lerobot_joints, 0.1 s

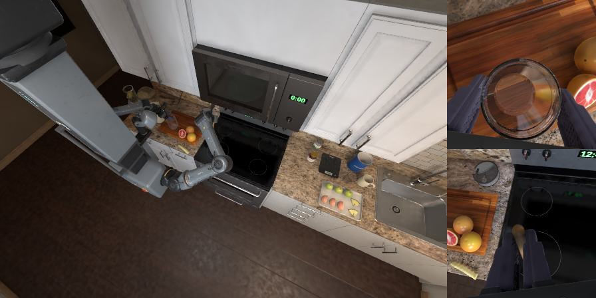R joints 140 50 -107 107 -72 13 -48, 551 -226 486, 58 21 -79, 34 -94 0, 11. L joints 112 56 -122 98 -45 4 -76, 608 303 190, 43 -24 -87, -49 -87 0, 80. Torso joints 595. Base. Camera -171 -707 1525, 44 25 -86, 44 -90 -3
{"right_j1.pos": 140.1, "right_j2.pos": 50.3, "right_j3.pos": -106.6, "right_j4.pos": 106.7, "right_j5.pos": -71.6, "right_j6.pos": 13.4, "right_j7.pos": -48.3, "right_grip.pos": 12, "left_j1.pos": 111.8, "left_j2.pos": 55.7, "left_j3.pos": -122.2, "left_j4.pos": 97.8, "left_j5.pos": -45.2, "left_j6.pos": 3.5, "left_j7.pos": -75.7, "left_grip.pos": 85, "t1.pos": 594.6, "forward.pos": 0.0, "left.pos": 0.0, "turn_left.pos": 0.0}

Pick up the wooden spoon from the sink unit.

{"right_j1.pos": 140.1, "right_j2.pos": 50.2, "right_j3.pos": -106.6, "right_j4.pos": 106.7, "right_j5.pos": -71.6, "right_j6.pos": 13.5, "right_j7.pos": -48.4, "right_grip.pos": 0, "left_j1.pos": 111.2, "left_j2.pos": 55.5, "left_j3.pos": -122.6, "left_j4.pos": 97.7, "left_j5.pos": -44.3, "left_j6.pos": 3.1, "left_j7.pos": -75.8, "left_grip.pos": 70, "t1.pos": 594.3, "forward.pos": 0.0, "left.pos": -0.1, "turn_left.pos": 0.0}
